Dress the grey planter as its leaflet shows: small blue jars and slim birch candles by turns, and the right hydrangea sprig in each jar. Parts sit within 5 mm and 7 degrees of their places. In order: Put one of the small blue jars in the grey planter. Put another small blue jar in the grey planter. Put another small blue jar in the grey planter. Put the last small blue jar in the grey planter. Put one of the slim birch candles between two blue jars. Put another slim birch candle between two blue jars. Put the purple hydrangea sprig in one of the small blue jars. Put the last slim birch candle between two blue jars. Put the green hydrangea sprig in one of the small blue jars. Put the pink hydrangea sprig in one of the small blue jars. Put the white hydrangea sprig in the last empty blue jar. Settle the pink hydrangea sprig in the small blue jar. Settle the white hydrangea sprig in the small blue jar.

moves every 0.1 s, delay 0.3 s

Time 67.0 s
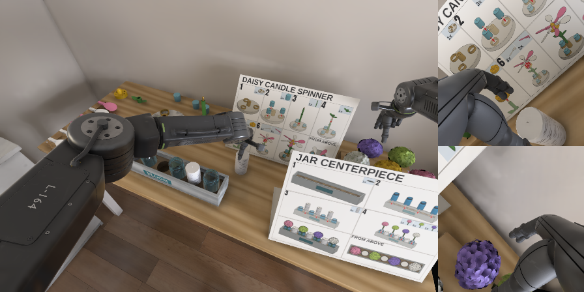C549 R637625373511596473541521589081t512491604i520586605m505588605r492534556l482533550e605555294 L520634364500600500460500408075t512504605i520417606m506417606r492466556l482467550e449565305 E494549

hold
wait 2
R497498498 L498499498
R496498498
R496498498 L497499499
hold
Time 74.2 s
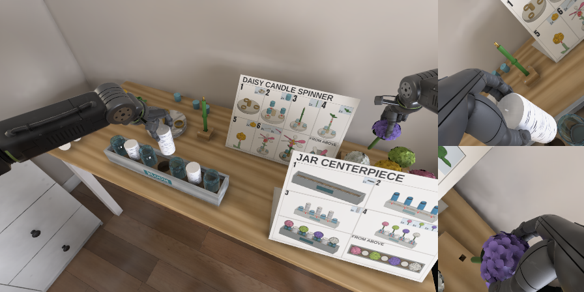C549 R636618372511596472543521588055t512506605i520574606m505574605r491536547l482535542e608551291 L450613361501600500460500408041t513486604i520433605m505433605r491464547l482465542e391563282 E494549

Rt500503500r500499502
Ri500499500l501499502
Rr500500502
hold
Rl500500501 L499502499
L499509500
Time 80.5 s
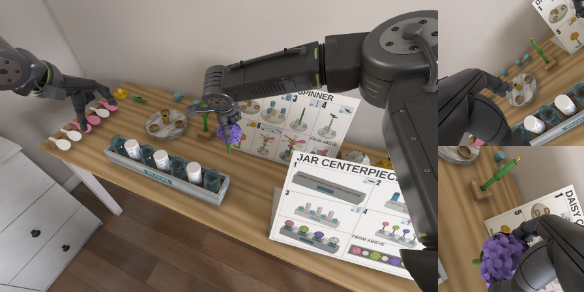C549 R499609358522595479502521598057t513505605i520575606m505574606r492535552l482534547e551534315 L427578343500600500468500405081t512510604i520413605m505412606r492466555l482467550e377549261 E494549

R435504492501494501500t500501500r500499501l500499501e448540494
R450503493e459538493
R467503495500497501500e472528493
R483502497t500502500e484517495
R495501499e492509498
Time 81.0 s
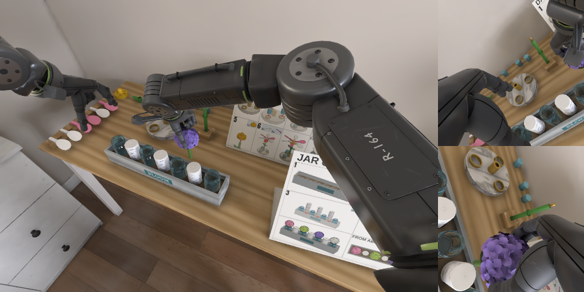C549 R468611355523595481493521598058t513505604i520576606m505575606r492534553l482533548e528546313 L427578343500600500468500405081t512510604i520413605m505412606r492466555l482467550e377549261 E494549

hold
R502499500501500500500
hold
R501499499
hold
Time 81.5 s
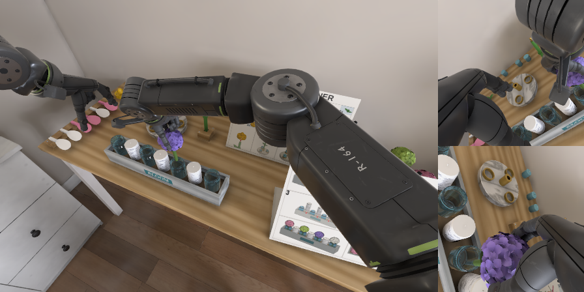C549 R462612354523596482491521597058t513505604i520576606m505575606r492534554l482533549e524550312 L427578343500600500468500405081t512510604i520413605m505412606r492466555l482467550e377549261 E494549

hold
L503499499
hold
hold
Rm500498499
hold
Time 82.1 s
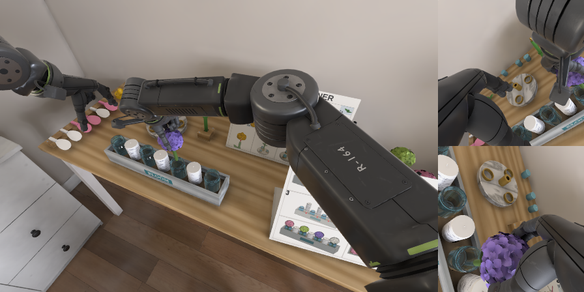C549 R461612354523596482491520597058t513505604i520576606m505575606r492534554l482533549e524550312 L427578343500600500468500405081t512510604i520413605m505412606r492466555l482467550e377549261 E494549

hold
R503506500
R504514500
R504526501e498523499
R503535500e496531498
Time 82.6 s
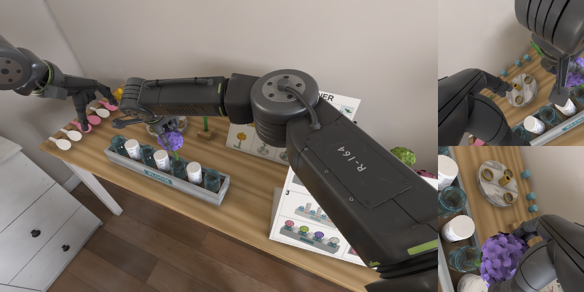C549 R461612354523596482491520597058t513505604i520576606m505575605r492534554l482533549e524550312 L427578343500600500468500405081t512510604i520413605m505412606r492466555l482467550e377549261 E494549

R502540499e497537495
R501541499e494536493
R501535499
R502528499
R501519498
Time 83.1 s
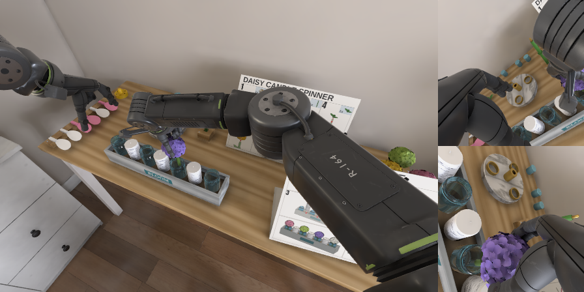C549 R462625355523596482491521597058t513505604i520576606m505575605r492534554l482533549e524562311 L427578344500600500468500405081t512510604i520413605m505412606r492466555l482467550e377549261 E494549

R501514498
R501510498e497512496
R501506499e499511496
R501503499
hold
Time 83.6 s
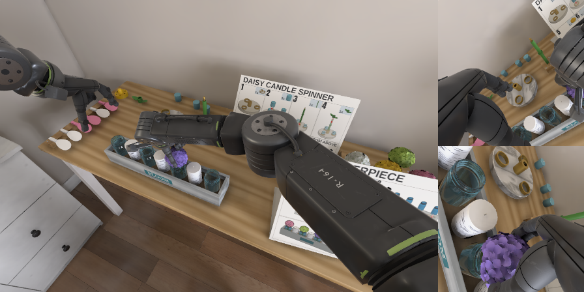C549 R462636355523596482491521597058t513505604i520576606m505575605r492534554l482533549e522569309 L427579343500600500468500405081t512510604i520413605m505412606r492466555l482467550e377549261 E494549

L501499499
Rt500505500i500499500r500501499l500501499
Rt500507500i500498500m500496500
Rt501509500i500497500r500500498l501501498
R502500499t501505500i500499500m500497500r500500499l500500499
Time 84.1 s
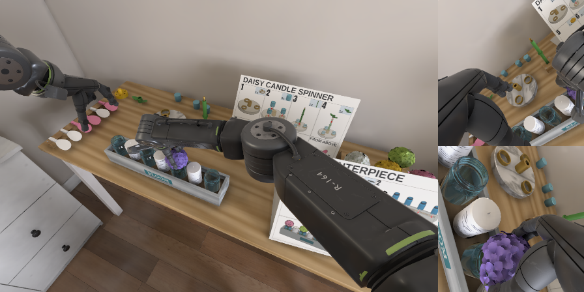C549 R462637355523596482491521597060t512503604i520576606m505576605r492534554l482533549e522570309 L427578344500600500468500405081t512510604i520413605m505412606r492466555l482467550e377549261 E494549

R502499499t501500500i500501500m500499500r500500501l500499501
R502498499t500499500i500502500m500501500
R502497499t500498500i500503500m500502500r500500501
Rt500498500i500503500m500502500
R501497499t500497500i500503500m500503500
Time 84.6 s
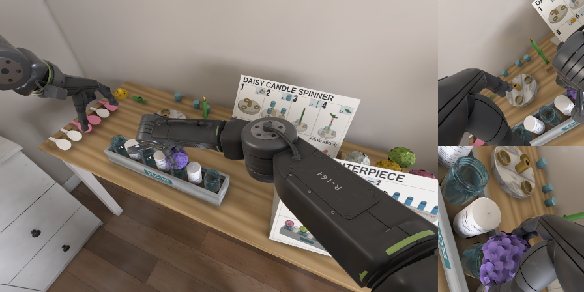C549 R462636355523596482491521597062t512502604i520576606m505577605r492534553l482533548e522570309 L427578344500600500468500405081t512510604i520413605m505412606r492466555l482467550e377549261 E494549

R501491498t500491500i500508500m500508500r500500501l500500501
R501481498t501490500i500509499m500510500
R503463497502500503500i500506499r500500502
R506443494507500508500m500503500l501500501e533470516
R510429488511500513500e546455519
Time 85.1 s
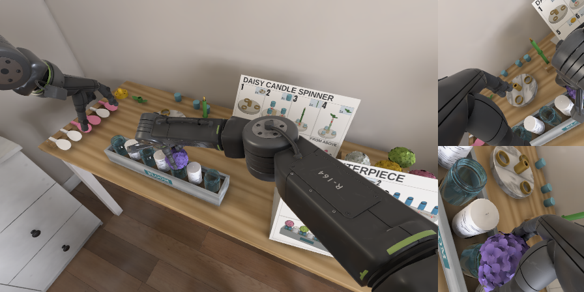C549 R462634355523596482491520598080t512493604i520586605m505585605r492534554l482533549e523569310 L427578343500600500468500405081t512510604i520413605m505412606r492466555l482467550e377549261 E494549

R514426481513500516500
R515437479511500515500e542440509 Le500500501
R513454482508500512500e530445503
R509472488504501507500e515457499
R505486493
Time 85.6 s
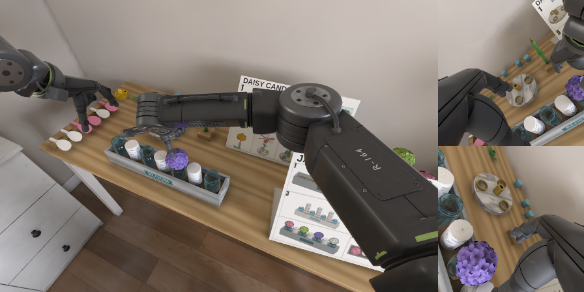C549 R465609350506600497489504599081t513490603i520588605m505588605r492534555l482533550e540553316 L427579343500600500468500405081t512510604i520413605m505412606r492466555l482467550e377549261 E494549

hold
hold
hold
hold
hold
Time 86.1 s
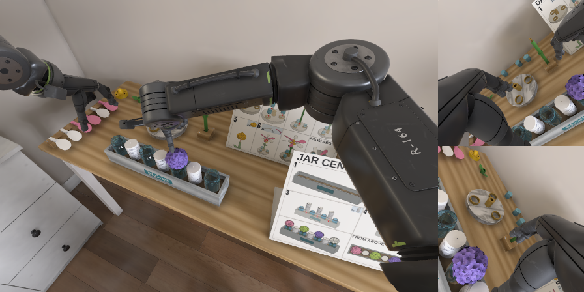C549 R467601348500600500490500599081t513490603i520588605m505588605r492534555l482533550e544541316 L427578344500600500468500405081t512510604i520413605m505412606r492466555l482467550e377549261 E494549

hold
R502499499
R504500499
hold
hold
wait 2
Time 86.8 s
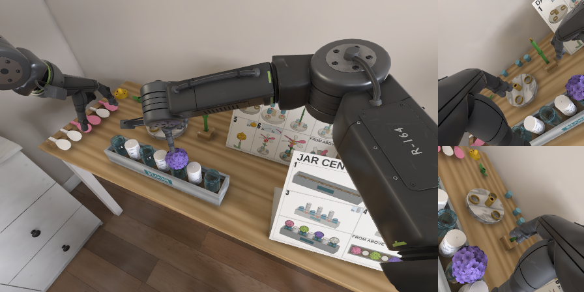C549 R467601348500600500489500599081t513490603i520588605m505588605r492534555l482533550e544541316 L427578344500600500468500405081t512510604i520413605m505412606r492466555l482467550e377549261 E494549

hold
B502500495
B505499487
B509497477
B513496468
B516495459
B519494451
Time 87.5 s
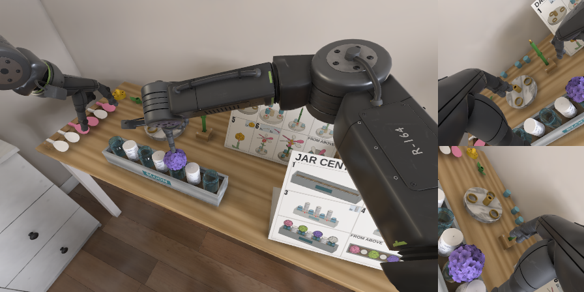C549 R468601348500600500489500599081t513490603i520588605m505588605r492534555l482533550e546541317 L427578344500600500468501405081t512510604i520413605m505412606r492466555l482467550e378549264 E494549

B522493443
B524493437
B526492431
B529491426
B530490423
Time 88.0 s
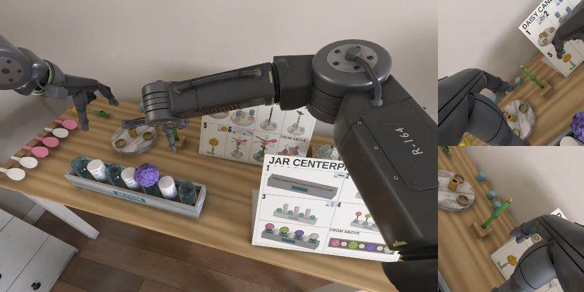C549 R468601348500600500489500599081t513490603i520588605m505588605r492534555l482533550e548541317 L428578344500600500468500405081t512510604i520413605m505412606r492466555l482467550e379549266 E494549

B531490420
R502499499 B531489419
B531489418
B531490419
B531490421
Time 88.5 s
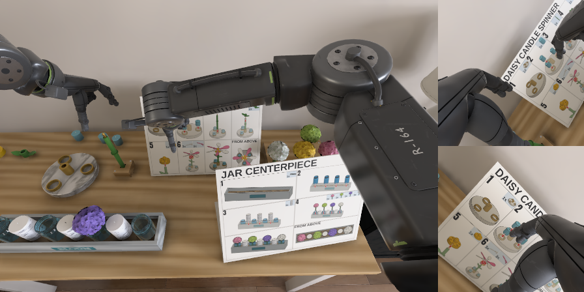C549 R468601348500600500489500599081t513490603i520588605m505588605r492534555l482533550e549541316 L428578344500600500468500405081t512510604i520413605m505412606r492466555l482467550e379549267 E494549

B529490425
B527491429
B525492434
B523493441
B520494448
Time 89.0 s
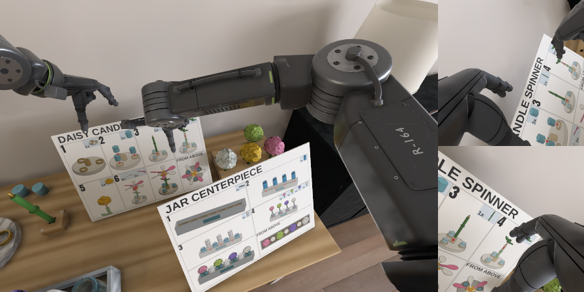C549 R468601347500600500489500599081t513490603i520588605m505588605r492534555l482533550e548541316 L427578343500600500468500405081t512510604i520413605m505412606r492466555l482467550e378549265 E494549

B517495455
B514496464
B511497473
B507498482
hold
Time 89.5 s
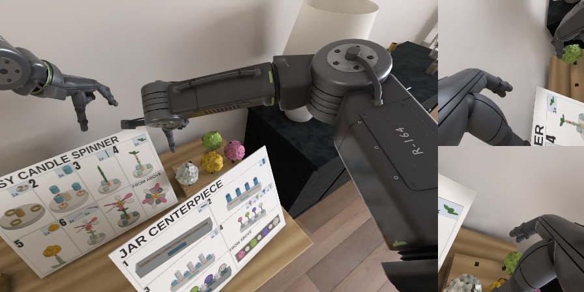C549 R467601347500600500489500599081t513490603i520588605m505588605r492534555l482533550e546541316 L427578343500600500468500405081t512510604i520413605m505412606r492466555l482467550e377549262 E494549

hold
hold
L501499499
hold
hold
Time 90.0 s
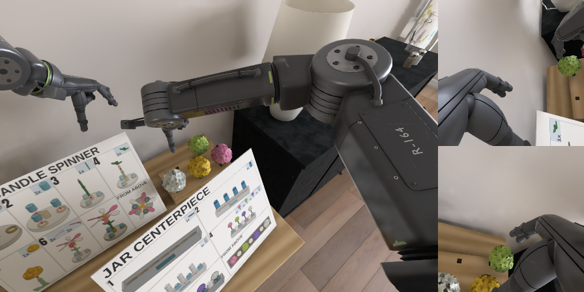C549 R467601347500600500489500599081t513490603i520588605m505588605r492534555l482533550e544541316 L427578343500600500468500405081t512510604i520413605m505412606r492466555l482467550e377549261 E494549

hold
hold
hold
hold
hold
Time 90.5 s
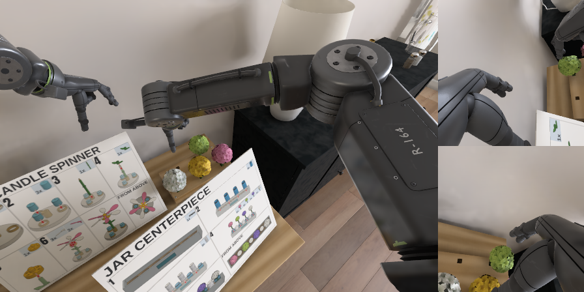C549 R467601348500600500489500599081t513490603i520588605m505588605r492534555l482533550e545541316 L427578344500600500468500405081t512510604i520413605m505412606r492466555l482467550e377549261 E494549

R504504504500503500500e497496499
R506509510500506500500e494493498
R511519521500513500500e486495498
R515527532500519500500e483506499
R520536541500524500500e482519500
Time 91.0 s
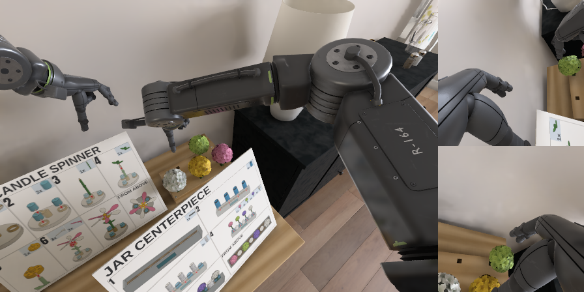C549 R468602349500600500492500600081t513490603i520588605m505588605r492534555l482533550e544540316 L427578344500600500468500405081t512510604i520413605m505412606r492466555l482467550e377549261 E494549

R523541547501526500500e480531500
R523541547501527500500e479541499
R521538543501525500500e479549496
R517530532501520500500e481545495
R514521522501514500500e485537495
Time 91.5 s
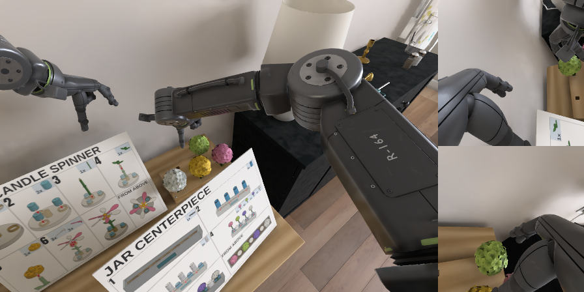C549 R475617366500600499524501597081t513490603i520588605m505588605r492534555l482533550e537548316 L427578344500600500468500405081t512510604i520413605m505412606r492466555l482467550e377549261 E494549

R509512511
hold
R503502500501501500500
hold
hold
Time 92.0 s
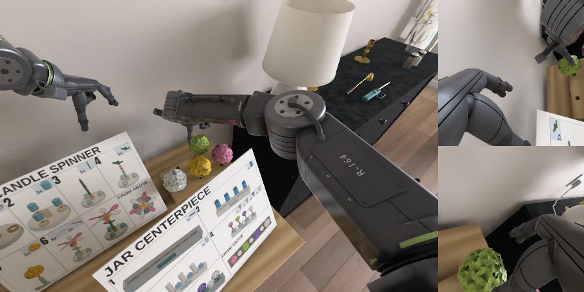C549 R480626376500600499543501590081t513490603i520588605m505588605r492534555l482533550e532561314 L427578343500600500468500405081t512510604i520413605m505412606r492466555l482467550e377549261 E494549

hold
R499505498e495509498
R498512497e495517496
R499520497e492524495
R500526498e492526492
R501527498e491524492
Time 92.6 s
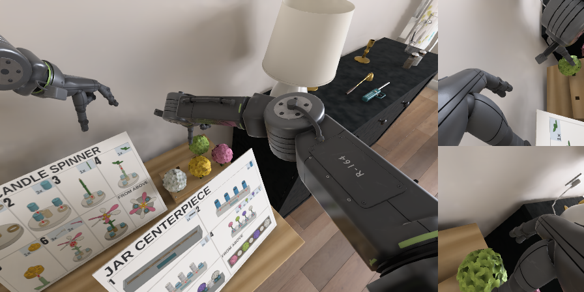C549 R479627376500600500543500590081t513490603i520588605m505588605r492534555l482533550e531563314 L427578343500600500468500405081t512510604i520413605m505412606r492466555l482467550e377549261 E494549

R501525498501500500500e491522492
R501520498e492518493
R501514499e493514493
R501509499
R502505499
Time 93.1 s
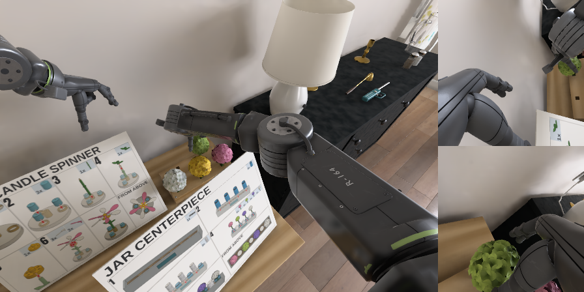C549 R479637375500600500543500590081t513490603i520588605m505588605r492534555l482533550e529572311 L427578343500600500468500405081t512510604i520413605m505412606r492466555l482467550e377549261 E494549

hold
hold
hold
hold
hold
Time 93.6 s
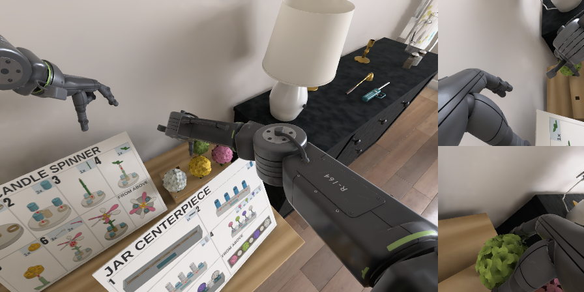C549 R479641375500600500543500590081t513490603i520588605m505588605r492534555l482533550e528575310 L427578344500600500468500405081t512510604i520413605m505412606r492466555l482467550e377549261 E494549

Rt500509501i500494501m500494500
Rt500514501i500489501m500488500
Rt500507500i500488500m500488500
Rt500502500i500497499m500495500
Rt500505501i499502500m500499500
Rt500511501i499501501m500499500r500500498l500500499
Rt500515501i499497501m500496500l500500498
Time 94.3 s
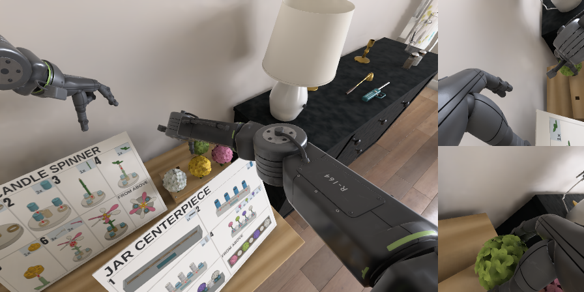C549 R479641375500600500543500590069t513497604i520578605m505579605r492534555l482533550e528575310 L427578344500600500468500405081t512510604i520413605m505412606r492466555l482467550e377549261 E494549

Ri500495501m500494500r500500497
Ri500494501m500491500l501500498
Rr500500498l501500498
Rr499500498
Rr499500498l500500498
hold
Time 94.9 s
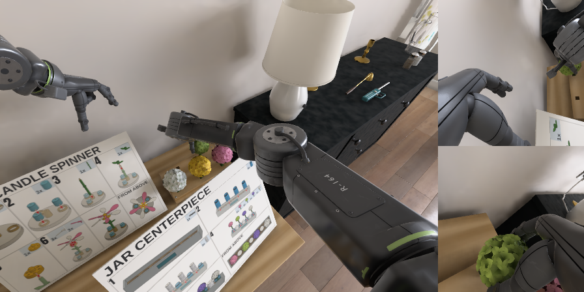C549 R479641375500600500543500590064t513502605i520579606m505579605r492534551l483533546e528575310 L427578344500600500468500405081t512510604i520413605m505412606r492466555l482467550e377549261 E494549

Rt501511500r500500498l500500498
R501498498
R501493498
R501486499i500495500r500501498l500501499 L502500499
R501473499 L507502498
R502459498 L515507496500502500500
R505443497t500511500i500495500m500493500r500501499l500501499e517464513 L530515494500504500500
R511433495e523444514 L543523493500506500500
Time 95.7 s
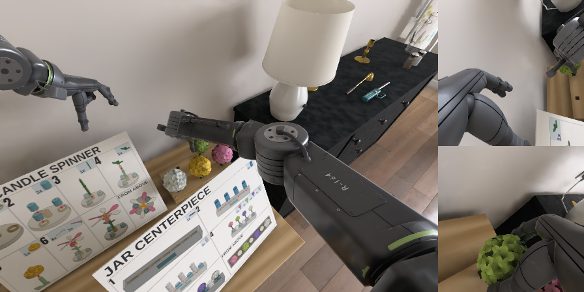C549 R479638375500600500543500590061t513504605i520578606m506578605r492534548l482533544e529573311 L428578344500600500468500405081t512510604i520413605m505412606r492466555l482467550e377549261 E494549

R523430489 L555530493500507500500
R537433482e543423508 L562535495500508500500
R548437477e549421500 L566537498500509500500
R554440475e548418490 L567538502500509500500
R556442473t500511499i500495500m499494499r500501500l500501500e544419480 L566539507501509500500
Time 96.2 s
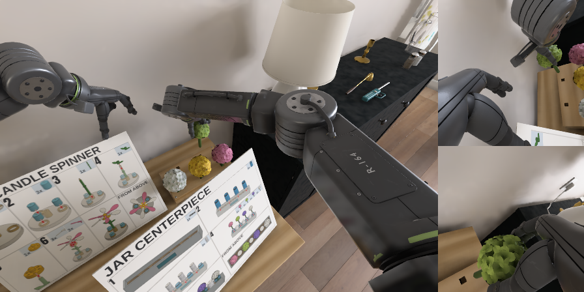C549 R483614374500600501543499590059t513504605i520576606m506576606r492535547l482535543e542551317 L443587342500600500462500408081t512510604i520413605m505412606r492466555l482467550e381552269 E494549

R556442473e539419470 L565539512501509500500
R556443473t500511499i500495500m499493499e540430464 L563539518501509499500
R555443474e544445462 L561539523501509499500
R552446475t501507500i500497500m500495500e542455461 L559539529501509499500
R547450477t501505500i500498500m500497500l501499501e539466463 L557539533501509500500
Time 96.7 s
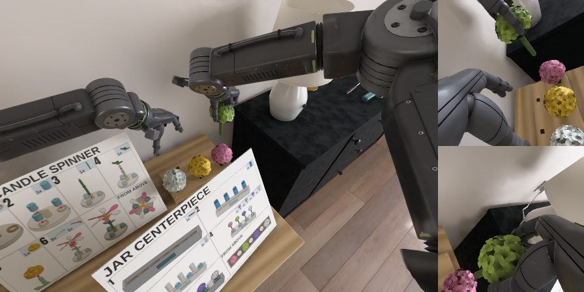C549 R504590364500600502543499590057t513506605i520575606m505576605r492536547l482535543e561517308 L469604345500600500450500413081t513509604i520413605m505412606r492466555l482467550e396560286 E494549

R537461482t500503500i500499500r500499502e531478471 L552536535501509500500
R525473487t500502500i501500500m500498500r500499503l501499502e522489480 L545532533501508500500
R514485492t499501500r500499503l500499503 L534524527
Rm500499500r500499503 L522517519502503500500
Ri499500500l500499502 L511508511502502500500
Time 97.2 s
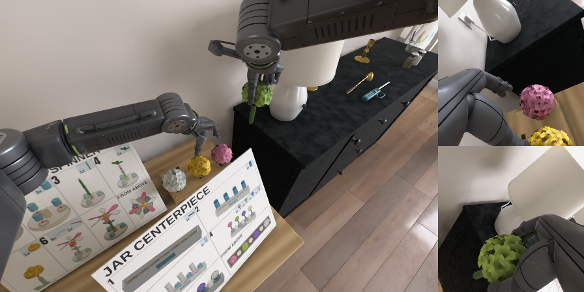C549 R523569355499600501543499590057t513506604i520575605m506575605r492536548l482535544e577503294 L493620358500600499439499421081t513509604i520413605m505412606r492466555l482467550e419568299 E494549

Rt500501500r500499502l500499502
Ri500501500r500500502
Rl500500502
hold
Rt501503500i500499500m500498500
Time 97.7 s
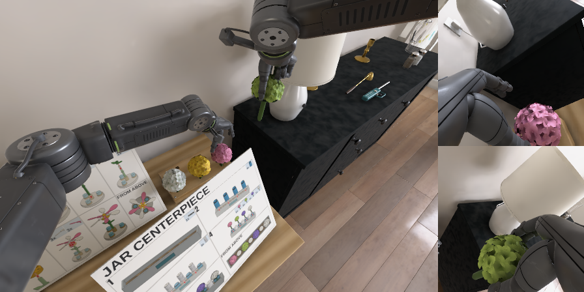C549 R526567354500600500543500590058t512505604i520576605m506575605r492534552l482533547e578502292 L501625364500600500435499424081t513509604i520413605m505412606r492466555l482467550e427570301 E494549

Rt501504500l501500499
R499499499i500498500r500500499
R498499499t500504500 L498500499
Rt499503500i500499500
Rt499502500
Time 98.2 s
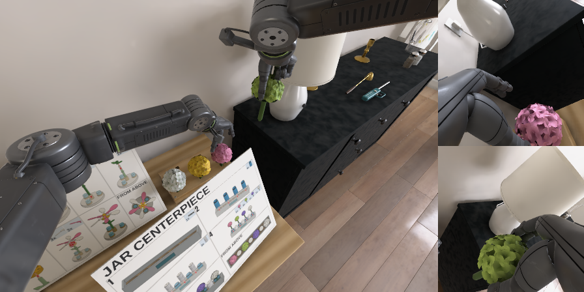C549 R526567354500600500543500590058t513505604i520576605m506576605r492535553l482533548e578502293 L501625365500600500435500424081t513509604i520413605m505412606r492466555l482467550e427570301 E494549

Rr500500501
Ri499500500l500500501
Rt500502500
Rm500499500
Rt500501500 L499502498
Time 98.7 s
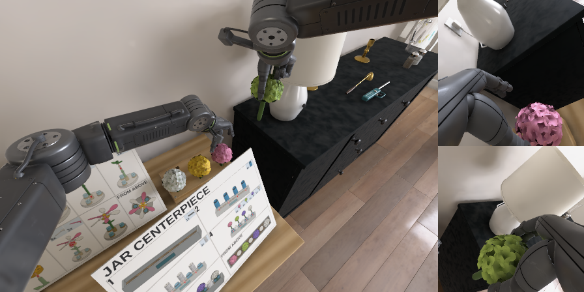C549 R526567354500600500543500590059t513504604i520576605m506576605r492534553l482533548e578502293 L500626365500600500435500424081t513509604i520413605m505412606r492466555l482467550e427570301 E494549

Ri501500500r500499501 L499508497
Rt500502500 L499517497
L499524497
L499527498
Ri499500500 L500527498
L500523499
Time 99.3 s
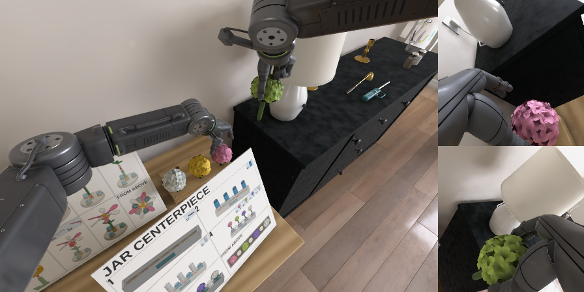C549 R526567354500600500543500590059t513504604i520576605m506576605r492534554l482533549e578502293 L500630364500600500435500424081t513509604i520413605m505412606r492466555l482467550e427573301 E494549

Rm500498500 L500518498
Rt500503500i500499500 L500512499
Rr500501499 L499507498
L499503499
hold
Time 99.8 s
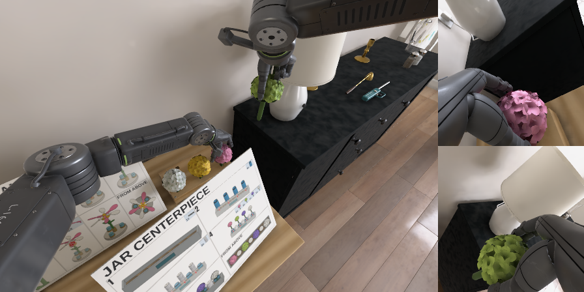C549 R526567354500600500543500590059t513504604i520576605m506576605r492534554l482533549e578502293 L500640364500600500435500424081t513509604i520413605m505412606r492466555l482467550e429578299 E494549

hold
Rt500502500
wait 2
Rr500500501 Lt500495501i500505501m500505500
Lt500490501i500511501m500510500
Lt500488501i500510500m500511500
Lt500496500m500504500
Rl500500501 Lt500499500i500496499m500500499
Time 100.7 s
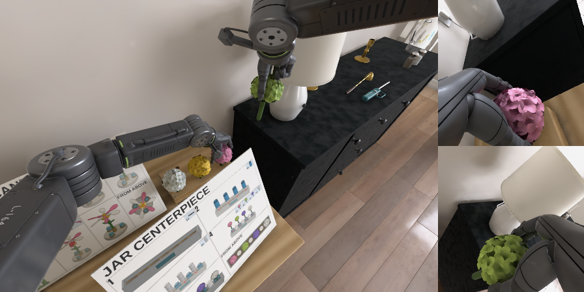C549 R526567354500600500543500590059t513504604i520576605m506576605r492534554l482533549e578502293 L500641364500600500435500424079t513507604i520417606m505415606r492466555l482467550e430579299 E494549

L500499498500500499500t500494501i499498501m500501500r500500499l500500499
Lt500489501i499501501m500504500r500500497l500500498
Lt500488501i499505501m500506500l501500498
Lm500507500l501500498
Lt500489501m500508500r500500498l501500498
